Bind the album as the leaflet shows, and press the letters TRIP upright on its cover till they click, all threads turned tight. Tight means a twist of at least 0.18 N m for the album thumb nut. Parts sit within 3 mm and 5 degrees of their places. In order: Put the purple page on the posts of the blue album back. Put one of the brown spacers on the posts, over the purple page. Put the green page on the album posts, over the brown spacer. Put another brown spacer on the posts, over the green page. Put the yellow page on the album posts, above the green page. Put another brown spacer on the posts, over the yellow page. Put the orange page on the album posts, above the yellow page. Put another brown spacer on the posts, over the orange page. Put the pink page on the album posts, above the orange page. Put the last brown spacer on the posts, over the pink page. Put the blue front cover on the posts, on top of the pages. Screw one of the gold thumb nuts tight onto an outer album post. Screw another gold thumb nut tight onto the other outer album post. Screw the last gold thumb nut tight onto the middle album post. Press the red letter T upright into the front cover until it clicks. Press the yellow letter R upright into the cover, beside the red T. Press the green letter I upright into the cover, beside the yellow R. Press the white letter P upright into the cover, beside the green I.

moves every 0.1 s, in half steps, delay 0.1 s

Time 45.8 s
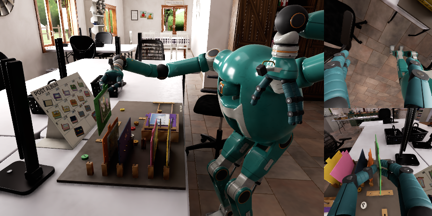C521 R441566490493537408400502508001t500492644i512510646m488510646e500568589 L579555397500600500465500594126t500575645i512426647m488426647e653509398

R513488597497500487500
R524496585497502479500
R535504571495502466500
R547512556494504454500
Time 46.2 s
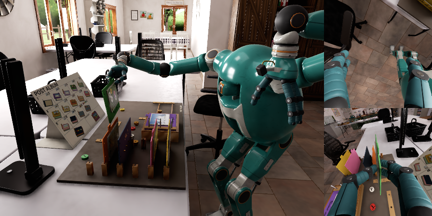C521 R446565509497536407402518510001t500492644i512510646m488510646e505568604 L579555397500600500465500594126t500575645i512426647m488426647e653509398

R556520543494504445500
R563524537495504439500
R566526535496504438500
R564524535498504438500
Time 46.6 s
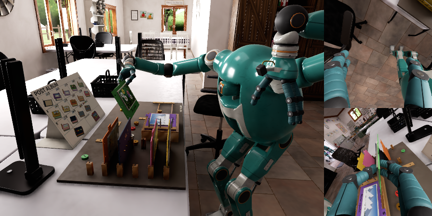C521 R459570518508532405419558513001t500491645i512509646m488509646e513571615 L579555397500600500465500594126t500575645i512426647m488426647e653509398

R564526533500502436500
R564524533502502437500
R564524533503502439500
R561526530504500444500
